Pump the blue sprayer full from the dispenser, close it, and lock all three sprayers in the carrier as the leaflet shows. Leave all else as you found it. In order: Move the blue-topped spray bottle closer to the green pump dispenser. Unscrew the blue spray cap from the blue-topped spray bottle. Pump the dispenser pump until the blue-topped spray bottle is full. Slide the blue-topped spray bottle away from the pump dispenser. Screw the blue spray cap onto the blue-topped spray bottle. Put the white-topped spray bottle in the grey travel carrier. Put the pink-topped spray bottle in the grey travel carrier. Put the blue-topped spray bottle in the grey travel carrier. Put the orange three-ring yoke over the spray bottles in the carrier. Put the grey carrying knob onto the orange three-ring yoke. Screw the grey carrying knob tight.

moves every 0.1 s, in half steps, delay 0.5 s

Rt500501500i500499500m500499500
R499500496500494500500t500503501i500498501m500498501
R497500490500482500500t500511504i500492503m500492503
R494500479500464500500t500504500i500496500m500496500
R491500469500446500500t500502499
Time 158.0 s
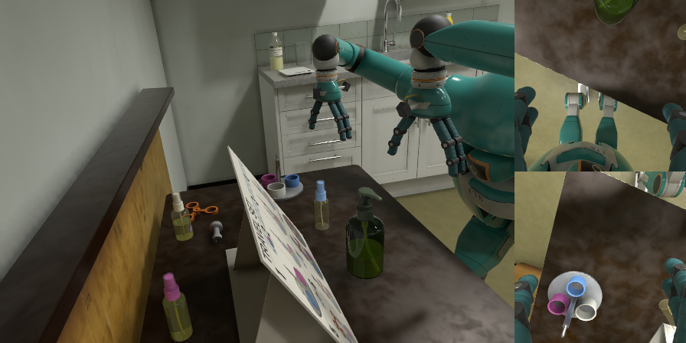C524 R545590519501600500553500415126t500425646i512574647m488574647e580550582 L577580429500600500448500585126t500575645i512426647m488426647e610533362

R490500460500430500500t500499497i500500498m500500498
R488500451500418500500t500501499i500498499m500498499
R487500447500410500500t500503499i500497499m500497499
R487500447498410501500t500504500i500496500m500496500
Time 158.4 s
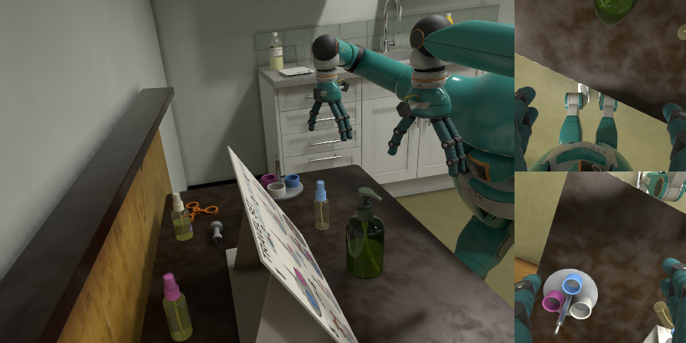C524 R544590517501600500564500423119t500432648i512568649m488568649e578550580 L577580429500600500448500585126t500575645i512426647m488426647e610533362

R487500447498408501500t500504500i500496500m500496500
R487500447500408500500t500504500i500495500m500495500
R488500449500408500500
R488500449498410501500t500503500i500496500m500496500
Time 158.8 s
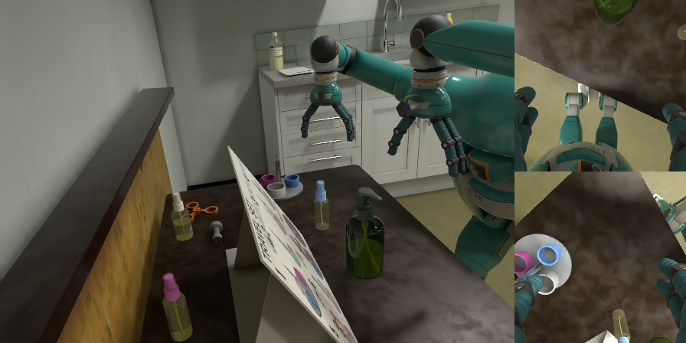C524 R542590507501600500596499471116t500433646i512566647m488566647e568549574 L577580429500600500448500585126t500575645i512426647m488426647e610533362

R487500447498410501500t500508500i500495500m500495500
R485500448501408502500t500503500
R485500448501408502500t500508500i500495500m500495500
R487500447498408501500t500502500i500495500m500495500e469496453
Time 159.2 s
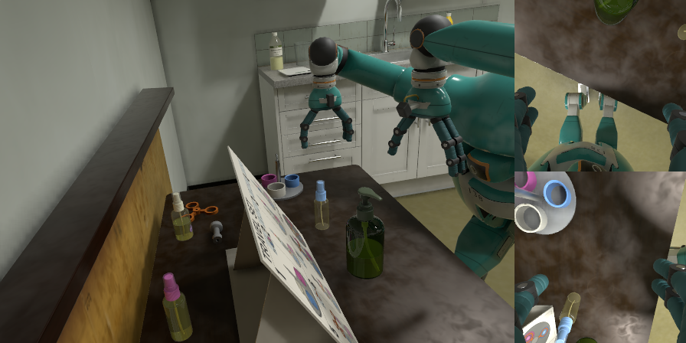C524 R539590496501600500592499539106t500438646i512561647m488561647e559546565 L577580429500600500448500585126t500575645i512426647m488426647e610533362

R488500449498408501500t500508500i500495500m500495500e470502455
R488502449500408500500t500507500i500495500m500495500
R487500447500408500500t500508500i500495500m500495500
R487500447500408500500t500506500i500495500m500495500
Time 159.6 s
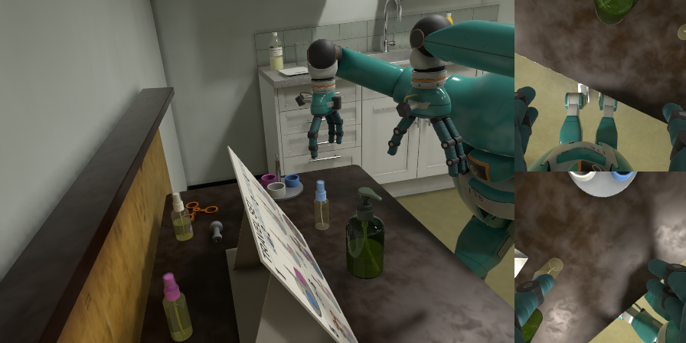C524 R536590484500600501547499588096t500443646i512556647m488556647e552543556 L577580429500600500448500585126t500575645i512426647m488426647e610533362

R488500449498408501500t500506500i500495500m500495500
R488500449498410501500i500495500m500495500
R488500451501414502500t500505500i500495500m500495500
R490500457501424502500t500499500i500495500m500495500
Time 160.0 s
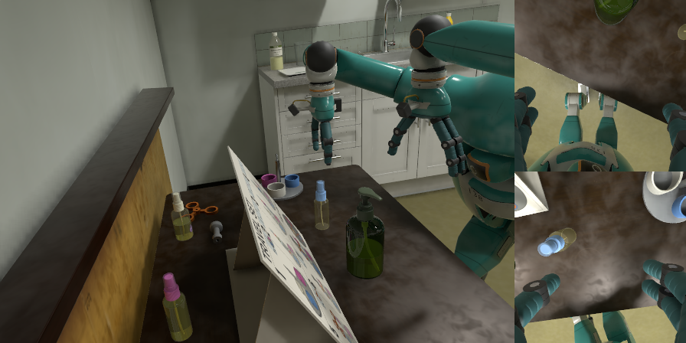C524 R534590473501600500481500598082t500451646i512550647m488550647e546543545 L577580429500600500448500585126t500575645i512426647m488426647e610533362

R492500466498440501500t500504500i500495500m500495500
R493500478498458501500t500504500i500495500m500495500
R496500488500478500500i500495500m500495500e500492490
R499500496500492500500i500497500m500497500
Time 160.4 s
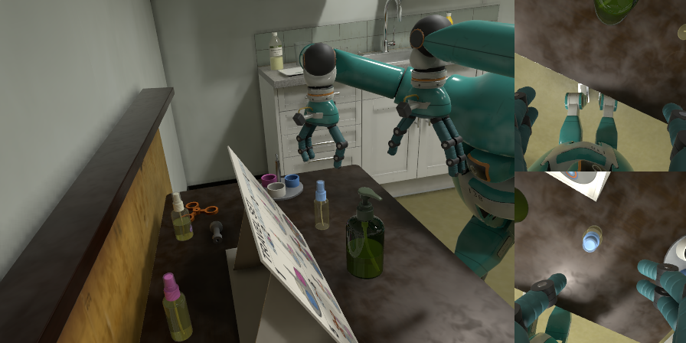C524 R531590462500600500425500566071t500457646i512545647m488545647e543542535 L577580429500600500448500585126t500575645i512426647m488426647e610533362

Rt500510498i500492499m500492499
Rt500501500i500499500m500499500
Rt500501500i500499500m500499500
Rt500501500i500499500m500499500
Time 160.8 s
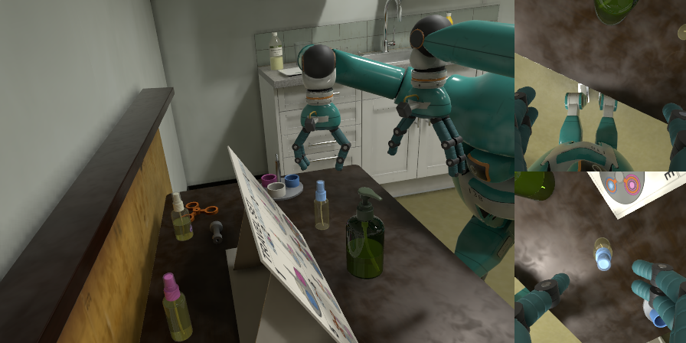C524 R530590457500600500407500537062t500461646i512539647m488539647e541541529 L577580429500600500448500585126t500575645i512426647m488426647e610533362

R498502501t500506500i500495500m500495500
R497504502t500504500
R497508502t500501500i500499500m500499500
R497510502t500505499i500496499m500496499
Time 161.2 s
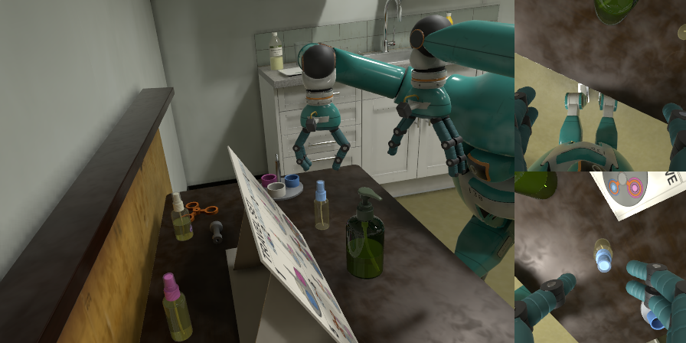C524 R530590457500600500407500537055t500464645i512536646m488536646e542540529 L577580429500600500448500585126t500575645i512426647m488426647e610533362

R495510504t500504500i500496500m500496500
R495514504
R495520504t500499501i500500501m500500501
R497532502t500503500i500498500m500498500
R497544500t500502500i500496500m500496500
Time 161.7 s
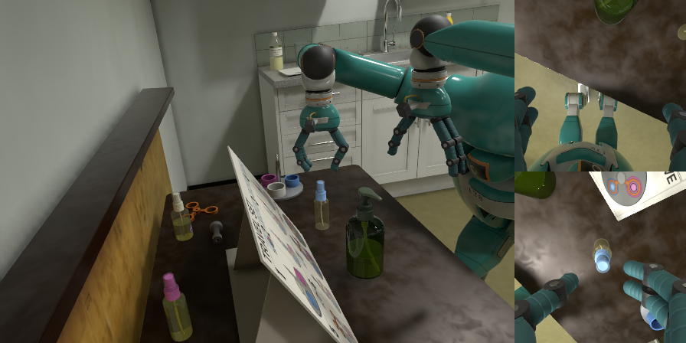C524 R529591457500600500407500537047t500468645i512532646m488532646e542541530 L577580429500600500448500585126t500575645i512426647m488426647e610533362

R497550500t500504499i500497499m500497499
R500550500t500507498i500494499m500494499
R500540500t500502500i500499500m500499500
R500530500t500505499i500496500m500496500
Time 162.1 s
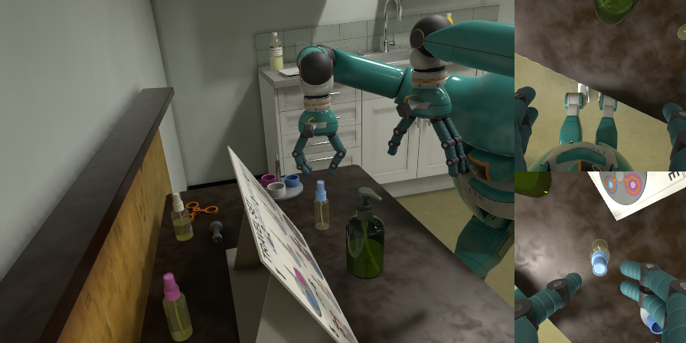C524 R528595458500600500407500537040t500472645i512529647m488529647e541542531 L577580429500600500448500585126t500575645i512426647m488426647e610533362

R500516500t500496501i500501501m500501501
R500506500
hold
Rt500499501i500499500m500499500
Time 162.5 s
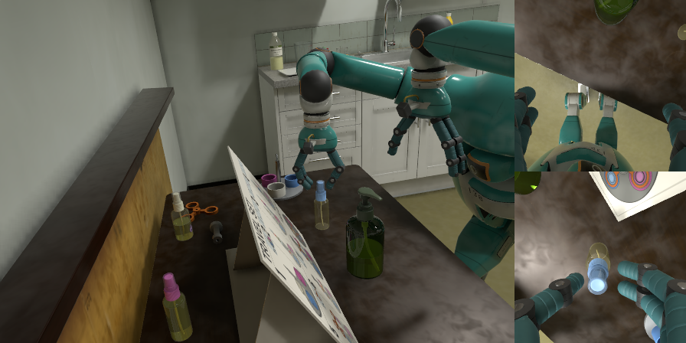C524 R528606458500600500407500537031t500477644i512525646m488525646e541544531 L577580429500600500448500585126t500575645i512426647m488426647e610533362

Rt500509500i500491500m500491500
Rt500511500i500489500m500489500
Rt500502500i500498500m500498500
Rt500505498i500495498m500495498
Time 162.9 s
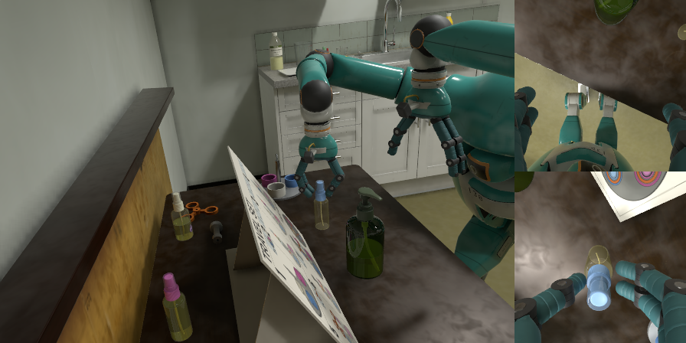C524 R528609458500600500407500537032t500475645i512524647m488524647e540545531 L577580429500600500448500585126t500575645i512426647m488426647e610533362

Rt500509496i500494497m500492497
Rt500512496i500491497m500490497
hold
Rt500508498i500495499m500492498
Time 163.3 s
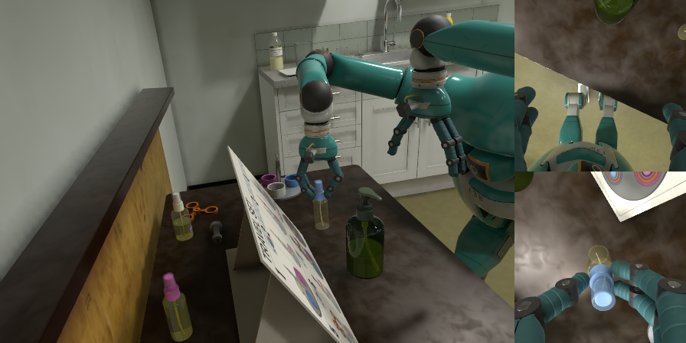C524 R528609458500600500407500537019t500481646i512517647m488518647e540545531 L577580429500600500448500585126t500575645i512426647m488426647e610533362

Rt500507498
hold
Lt500499500i500501500m500501500
R500494500 Lt500497501i500502501m500502501
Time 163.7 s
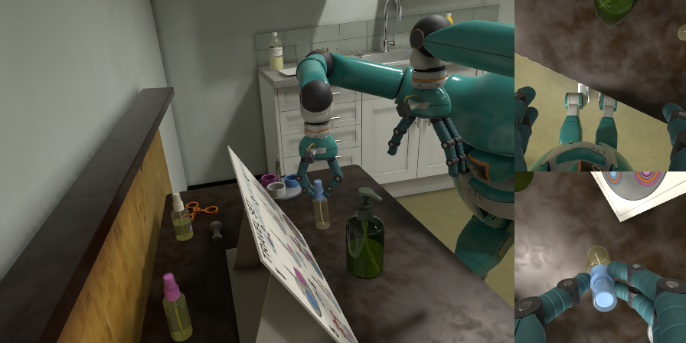C524 R528609458500600500407500537016t500483644i512515645m488517646e540545531 L577580429500600500448500585126t500575645i512426647m488426647e610533362

R500482500 Lt500489504i500509503m500509503
R506466501500504500500 L500502500503498500500t500495500i500505500m500505500
R512448503500512500500 L500504503504494502500i500503499m500503499
R526434505500526500500 L499510508511486504500i500500498m500500498
R543424507500542500500 L500516513519478505500t500499499i500502499m500502499
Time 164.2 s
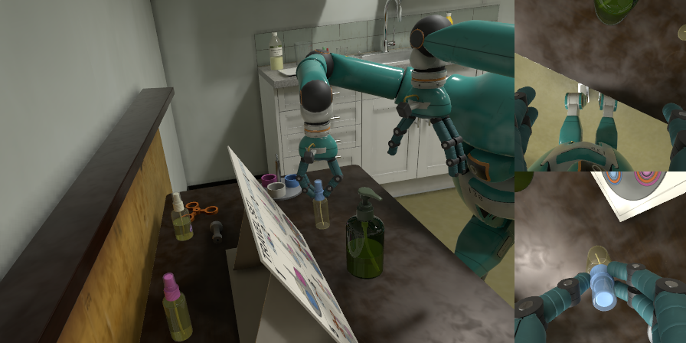C524 R528609458500600500407500537016t500483645i512515646m488517647e540545531 L577580429500600500448500585126t500575646i512427647m488427647e610533362

R556424510500558500500e513478510 L499524516526470505500t500497500i500504500m500504500
R565428513499572498500t500508497i500495498e513480510 L499528518532462506500t500496500i500505500m500505500
R569438515499580498500t500509497i500494498m500491497 L496532521535458506500t500496500i500504500m500504500
R568448513499582498500t500511496i500493498m500490497 L497532522536460505500t500496500i500504500m500504500
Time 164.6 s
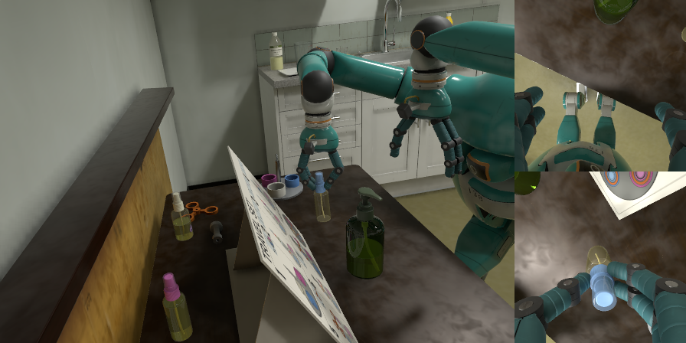C524 R530600458500600500410500543016t500483645i512515646m488517647e542541532 L576580429499600503445497584119t500568646i512433647m488433647e610534361

R563460513500584497500i500492497m500490496 L497534522538460501500i500504500m500504500
R557470512500584497500t500512495m500489496 L497534522542460498500t500497500i500504500m500504500
R549484511500582497500e508490504 L497532522542462496500t500492500i500504500m500504500
R543494510499584498500e505494504 L498534524544464494500t500497500i500504500m500504500
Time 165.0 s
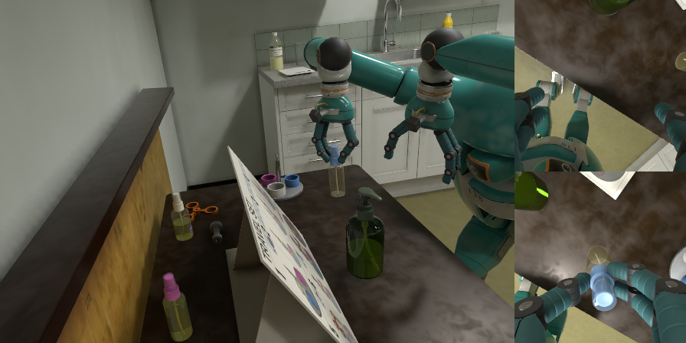C524 R542584461500600499438500578016t500483645i512515646m488517647e545536535 L576586434492597522427479565111t500565646i512437647m488437647e614540353

R537504509499584498500e505496506 L498534524544466492500t500492500i500504500m500504500
R533514507499582498500 L497534522544468489500t500499499i500504500m500504500
R528526507500582497500 L497536522546470488500t500492499i500504500m500505500
R522536506499582498500 L498536524546472488500t500494500i500505500m500505500e523566480
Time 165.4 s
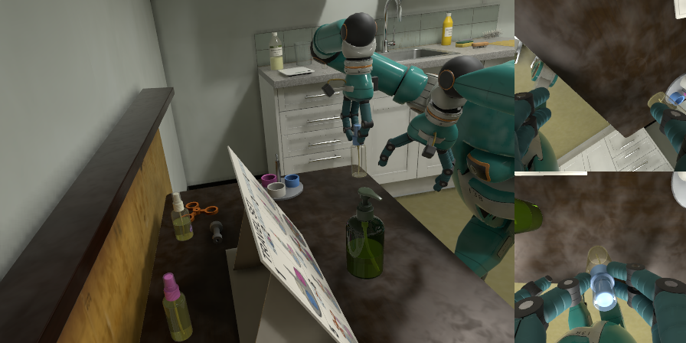C524 R555576464500600500495500600015t500483645i512515646m488517646e548532537 L575593439481587545412465532103t500561646i512441647m488441647e619550344

R515548506500584500500 L498536524546472485500t500492500i500505500m500505500
R510558507500584500500 L498534524547476482500t500494500i500505500m500505500
R506562505499576498500 L497532522544480482500t500494500i500505500m500505500
R502560503499568498500e491514502 L497530520541482484500t500495500i500505500m500505500
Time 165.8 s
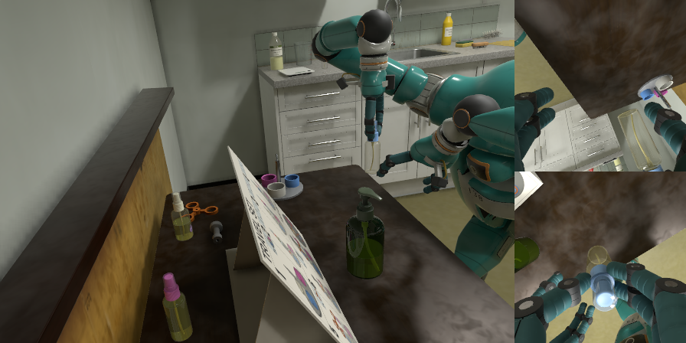C524 R563578466500600500553501584015t500483645i512515646m488517646e549531538 L574599445473571565406467497092t500555646i512446647m488446647e624564339

R500548503499552498500 L499522516531488488500t500495500i500505500m500505500
R500534500500536500500 L499516511521492491500t500496500i500505500m500505500
R500520500500520500500t500509497i500494498m500490497 L499510506511496494500t500500499i500505500m500505500
Rt500507498i500495499m500492498 Lt500499500i500505500m500505500
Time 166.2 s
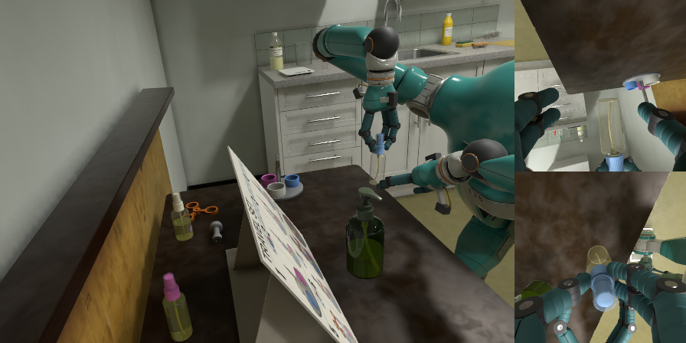C524 R566589467500600500592500538015t500483645i512515646m488517646e549532540 L573606450466549580406484470078t500546646i512451647m488451647e628581337

L500500500t500493500i500505500m500505500
Rm500492497 Lt500499500i500502500m500502500
Rt500508497 Lt500499500
L496502505t500498500i500502500m500502500
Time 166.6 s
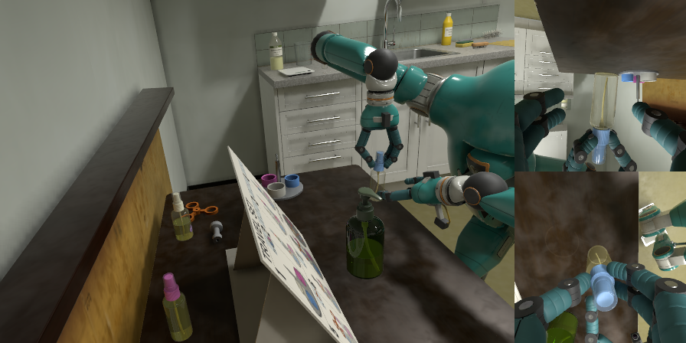C524 R567598468500600500600500504015t500483645i512515646m488517646e548533539 L573610454463535586408500460067t500541646i512457647m488457647e631592338

L491504512500500503500t500492499i500506499m500506499
L484508522499498506500t500496500i500505500m500505500
L477512533499498508500t500498500i500502500m500502500e473530528
L475514539498500507500t500490498i500508499m500508499e467530536
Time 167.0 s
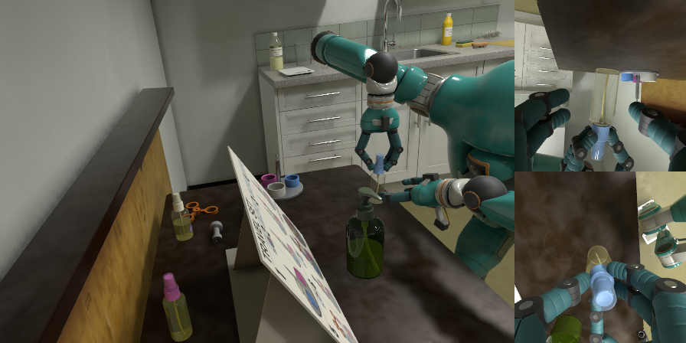C524 R567599468500600500600500503016t500482645i512515646m488517647e548533539 L573610454463534586408500460060t500538645i512461647m488461647e631592338

L476514541498500507500t500499500i500503500m500503500e469532539
L481514535t500492499i500507499m500507499
L488510527t500504501i500499501m500499501
L494506515
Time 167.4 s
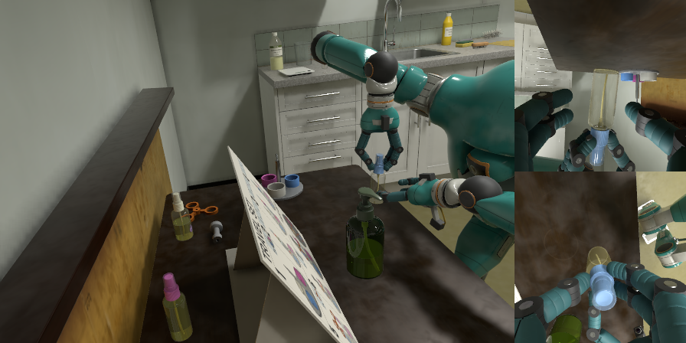C524 R567599468500600500600500503016t500482645i512515646m488517646e548533539 L570611457461534586409497460051t500534645i512465646m488466646e627596342

Li500498501
Lm500499500
Lt500500501i500501500m500501500
Lt500491500i500510500m500510500
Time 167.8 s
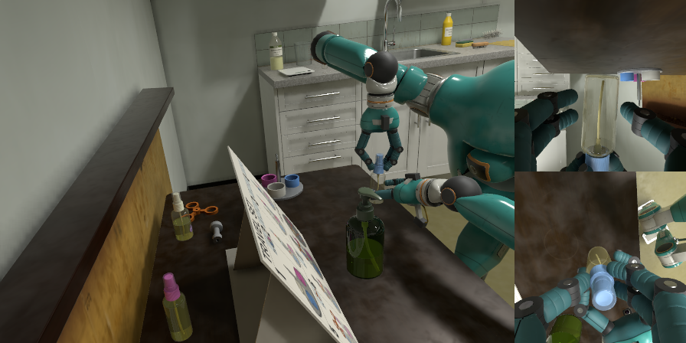C524 R567599468500600500600500503016t500482645i512515646m488517646e548533539 L565614465460533586409493460041t500529645i512470646m488471646e622602349

Lt500488500i500512500m500512500
Lt500498500i500502500m500501500
Lt500489497i500508498m500508498
Lt500478491i500517494m500516494
Lt500466484i500527490m500527490
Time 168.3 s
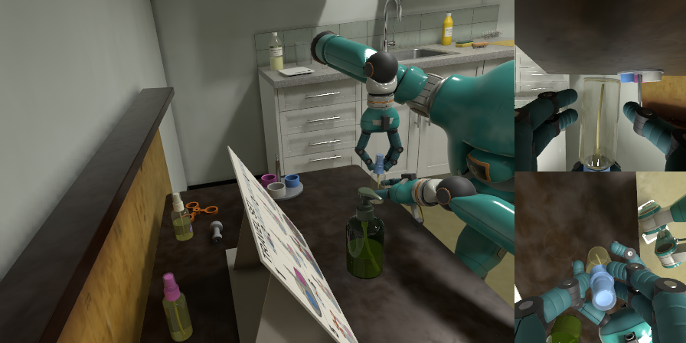C524 R567599468500600500600500503016t500482645i512515646m488517646e548533539 L565615466460533585409493460044t500531646i512470647m488470647e622603349

Li500527489
Rt500509497 Lt500471486m500522491
Rt500510496i500494498m500490497 Lt500473487i500526490m500521492
Rt500511495i500493497 Lt500474488i500525491m500520492
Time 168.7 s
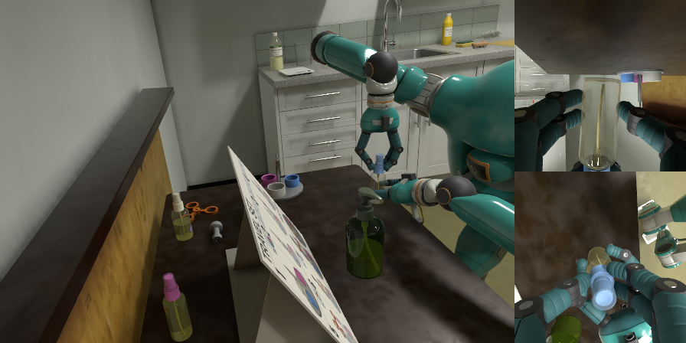C524 R567599468500600500600500503016t500483645i512515646m488517646e548533539 L565615466460533585409493460027t500522645i512477646m488479646e622603349

Rt500512495i500492497m500489496 Lt500475489i500524491m500519493
Rt500519491i500486494m500482493 Lt500476489m500518493
Rt500526487i500480491m500477490 Li500523491
R500500500501474502500t500527486m500476489
R500500497504432505500i500480491m500475489
R502500496504406509500t500523488i500483492m500478490
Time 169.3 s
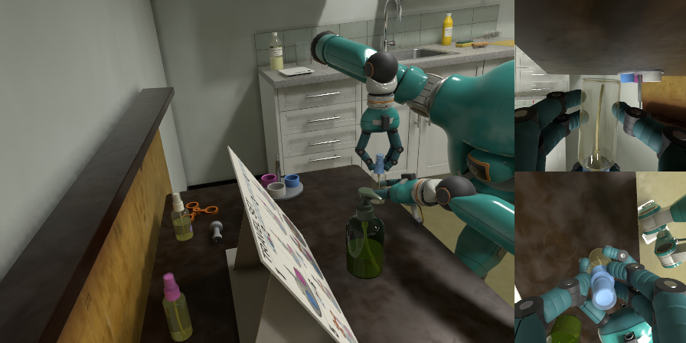C524 R567599468500600500600500503015t500483645i512515646m488517646e548533539 L565615466460533585409494460024t500521644i512477646m488481646e621603349

R504498495504398509500t500519491i500486494m500482493e495500486 Lt500478490i500522492
R502498496504394509500t500522489i500484493m500480492 Lt500488496i500513497m500510497
R503500498507394510500t500525487i500481491m500477491 Lt500499502i500501502m500501501
R506502501507396510500t500527485i500479489m500476490e496504495 Lt500504505i500498503m500498503
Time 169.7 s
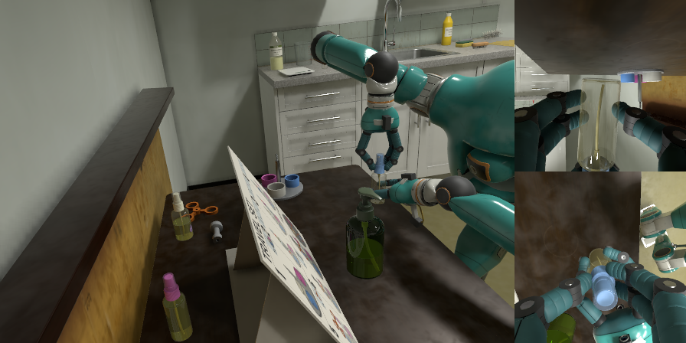C524 R567599467499600501596501526014t500484644i512514646m488517646e548533538 L565615466460533585409493460023t500520644i512478646m488481646e621603349

R507502502506396508500t500526486i500478489 Li500497503m500497503
R505502504506396508500 Lt500504503i500497502m500497503
R505500504506394508500m500473488 Li500498502m500498502
R506500505507394510500i500477488e500510513 Lt500503502m500498501
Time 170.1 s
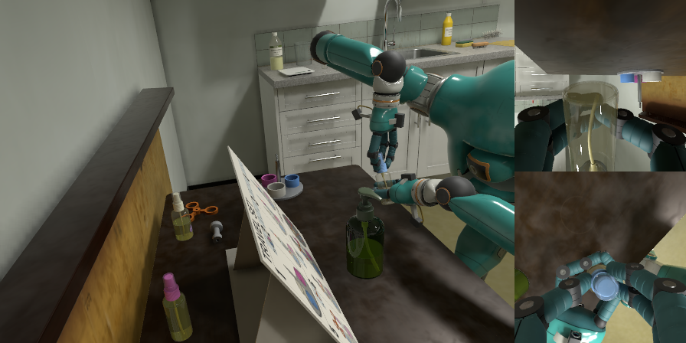C524 R567598466493600499551504586014t500484644i512514646m488517646e547533536 L565615467460533585409494460000t500504638i512495642m488495641e622603349

R505500506507396510500e499514516 Lt500504501
R502500506508396507500t500524488 Lt500504502i500500499m500498501
R501500504508396507500i500478489 Li500500499m500499500
R500500503505422506500 Lt500502501
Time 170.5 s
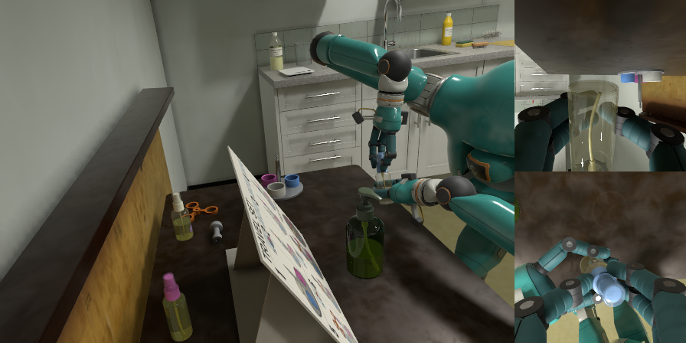C524 R568598466489599495476503597013t500486643i512515646m488518647e547534538 L565615467460533585409494460002t500508643i512489646m488490645e622603349

R500500503502462503500t500524488i500480490 Lm500499500
R500500503503492500500
hold
Rt500521490i500483493m500476489
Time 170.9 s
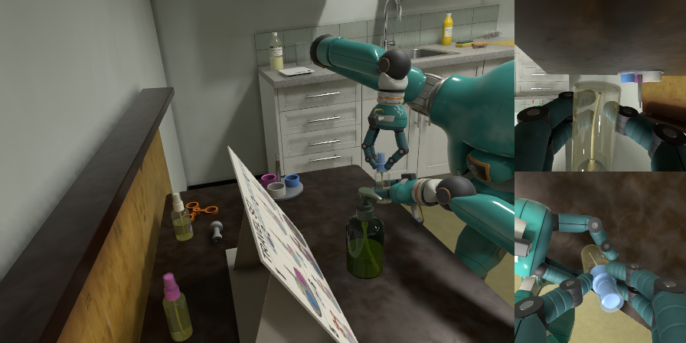C524 R569598467490599489415497553013t500485644i512513645m488517647e548536542 L565615467460533585409493460008t500513645i512487646m488488646e622603349

Rt500522489i500482492m500475488
Rt500524488i500481491m500474487 Lt500501500i500501500
Lt500502500i500499500m500499500
Lt500505500i500496500m500495500
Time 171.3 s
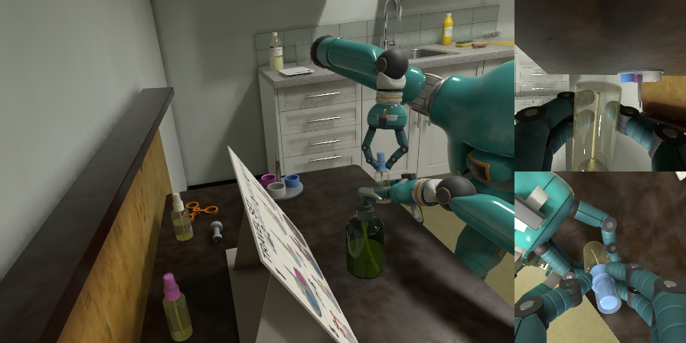C524 R569598467490599488408496538013t500485644i512513645m488517647e548537543 L565615466460533585409493460010t500514645i512486646m488487646e622603349

Lt500508500i500493500m500492500
Rt500521490i500483493m500476488 Lt500508500i500493500m500492500
Rt500516494i500487495m500480491 Li500494499
hold
hold
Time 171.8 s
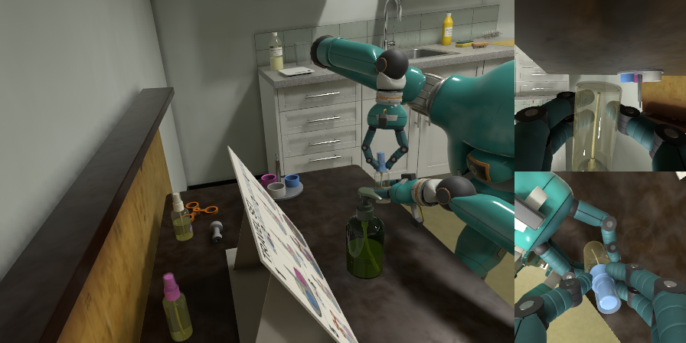C524 R569598467490599488408496539013t500485644i512513645m488517647e548537543 L565615466460533585409493460014t500516645i512485647m488486646e622603349

Ri500488496m500481492 Lt500502500i500497500m500498500
Lt500503500i500496500m500497500
R497500500i500490496m500483492 L499500498t500502500i500497500
R490500497503500500500 L492500496500498497500t500505500i500494500m500495500
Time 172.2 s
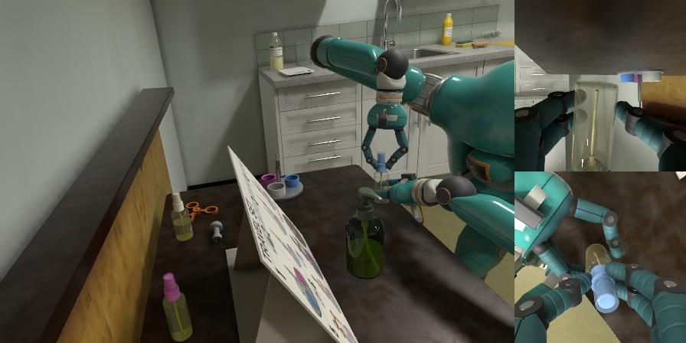C524 R569598467490599489408495539014t500484645i512513645m488517647e548537543 L565615466460533585409493460029t500523645i512477646m488478646e622603349

R482502493507500500500t500516493i500490496m500483493 L485500494500496497500t500502500i500497500m500497500
R474502489509500498500m500484493 L480500490502494499500t500506500i500496500m500494500
R466502486510500500500 L475500487502490499500t500502500i500501500m500498500
R463502485512500499500 L471500485500490497500t500507500i500496500m500494500e501502502
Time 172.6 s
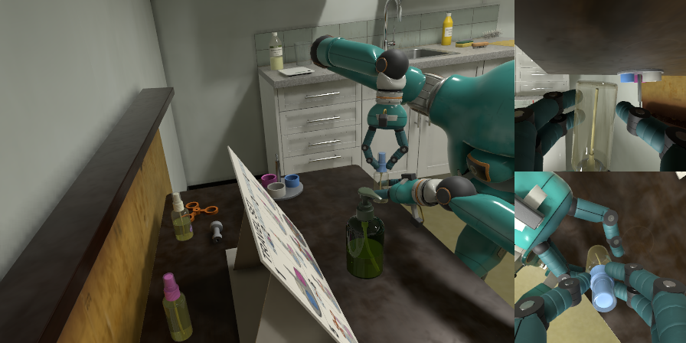C524 R569598467490599489408495539014t500483645i512513645m488516647e548537543 L565615466460533585409493460034t500526645i512473646m488476646e622603349

R463502485512500499500 L468500484500490497500t500502500i500500501m500498500e498498501
R463502488512500499500 L471500485500490497500t500505500i500496500m500495500e498500501
R462502486511500501500 L471500485502490496500e500504503
R463502485511500501500 L471500485502490496500e498504504
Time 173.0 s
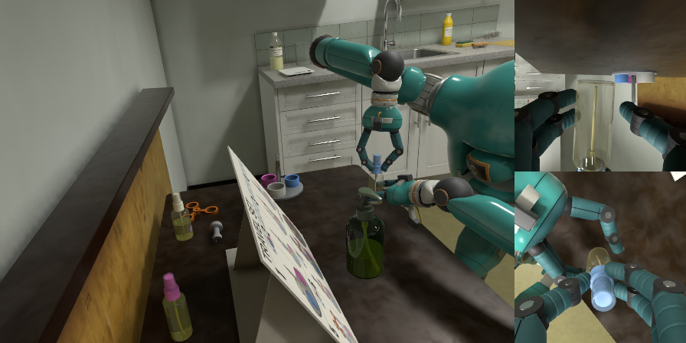C524 R563599465491599495408493538014t500483645i512513645m488516646e547536539 L561615464456533584411495455043t500530645i512469646m488471647e622604349

R466502486510500500500 L472500486500490497500m500498500e498506504
R473502491509500498500 L477500490500492497500e498504504
R481500495506500501500 L485500494502494499500e500502503
R489500496503500500500 L492500496500496500500e501502502
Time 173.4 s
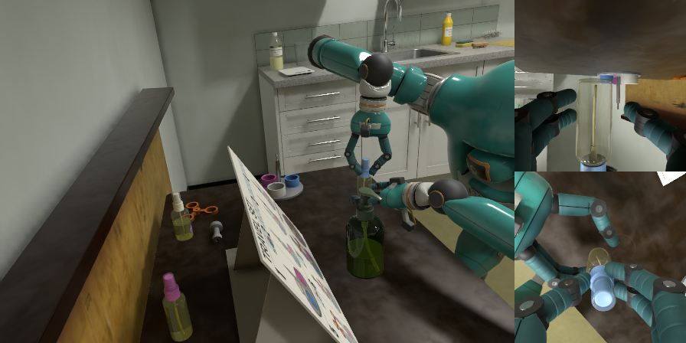C524 R555599462492600503408491537014t500483645i512513645m488516646e545535532 L554615461451534581414498449051t500535645i512467647m488467647e622604350

Le500504503
L499500498
hold
Lt500499500i500501500m500501500
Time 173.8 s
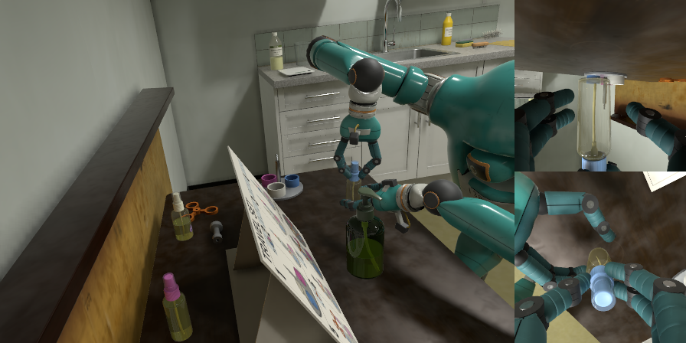C524 R549599460492599510408489537014t500483645i512513645m488516646e543535527 L549615458447534578417500444053t500536645i512465646m488465647e621604350

R500500500498500501500i500491497 Lt500497500i500502500m500502500
R498500501494500499500 L501500502t500491499i500507499m500507499
R498500501489500499500 Lt500496500i500503500m500503500
R500500503484500499500 L501500504t500489498i500509499m500509499
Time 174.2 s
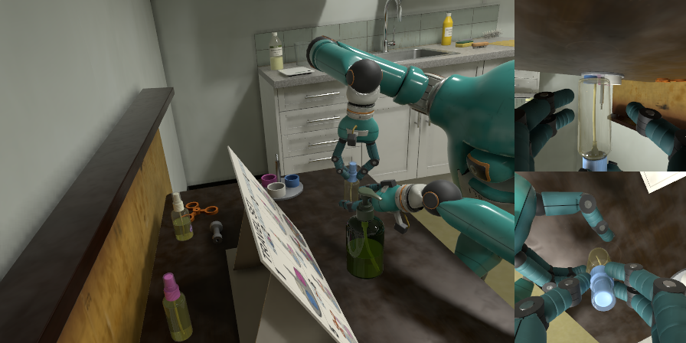C524 R549599460492599510408489537014t500483645i512513645m488516646e543535527 L548615458447534577418500443053t500536645i512465646m488465647e621605351

R500500503484500499500 Lt500503501i500499501m500499501
R498500501489500499500 L501500502
R500500500493500498500 Lt500506501
R500500500497500500500 L500500500i500498500m500498500
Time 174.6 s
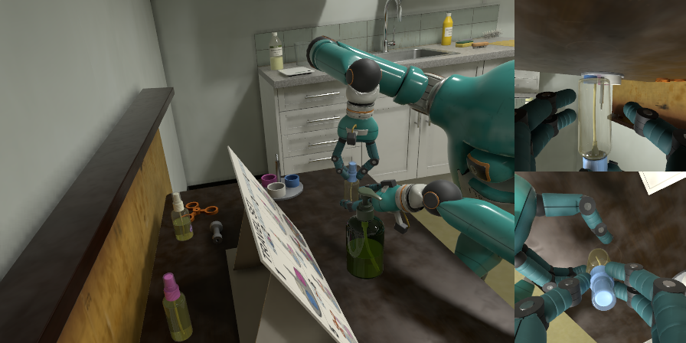C524 R549599460493600506408491537014t500483645i512513646m488516646e544536530 L549615458447534577418500443043t500530645i512470646m488470646e621605351

hold
Lt500499500i500501500m500501500
Lt500491500i500510500m500510500
Lt500488500i500512500m500512500
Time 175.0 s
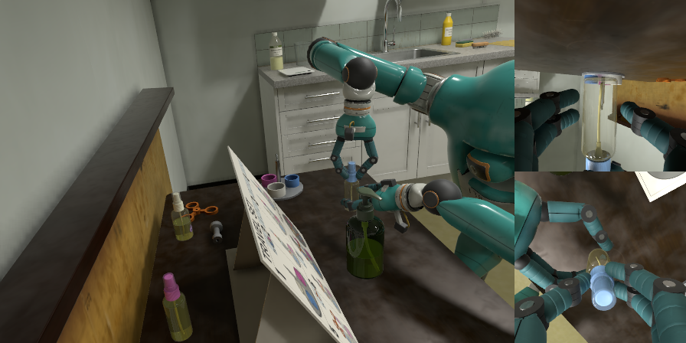C524 R549599460493600497408495538014t500483645i512513646m488516646e545537535 L549615459447534577418500443045t500532646i512470647m488469647e621605351

Lt500499500i500501500m500502500
Lt500490497i500507498m500508498
Lt500478491i500516494m500516494
Lt500467485i500526490m500526490
Lt500469485i500525490m500525490
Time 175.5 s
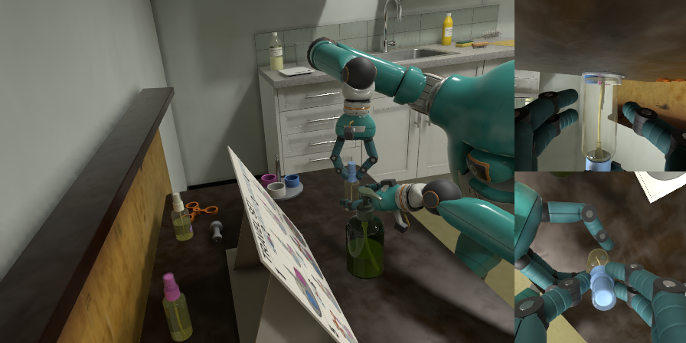C524 R549599460493600497408495538014t500483645i512513646m488516646e545537535 L549615459447534577418500443038t500528645i512473647m488473647e621605351

Lt500469485i500526490m500526490
hold
hold
Rt500511496i500494498m500489496
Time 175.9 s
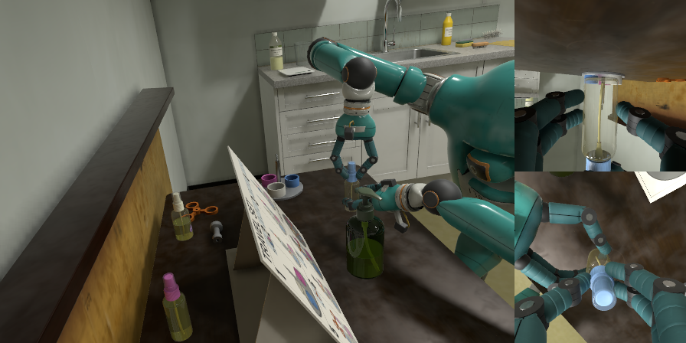C524 R549599460493600497408495538014t500483645i512513646m488516646e545537535 L549615459447534577418500443030t500524645i512477646m488477646e621605351

Rt500503499i500498499m500497499
Rt500499500i500501500m500501500
Rt500498500i500502500m500502500
Rt500497500i500504500m500503500
R500500500t500496500i500506500m500504500
Rt500494500i500510501m500506500
Rt500494500i500507501m500504500
Rt500497500
